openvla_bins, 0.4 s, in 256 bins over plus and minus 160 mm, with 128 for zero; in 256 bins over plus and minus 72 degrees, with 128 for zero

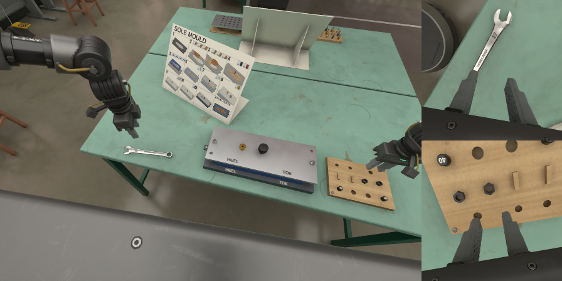R 593 96 684, 0 53 85, -98 -18 11, 28. L -273 -39 688, 0 52 85, -14 -84 52, 38. Base. Head 9 59. Camera 1515, 0 -52 -85

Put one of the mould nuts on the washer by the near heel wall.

155 149 125 128 129 129 66 128 128 128 128 128 128 88 128 128 128 128 128
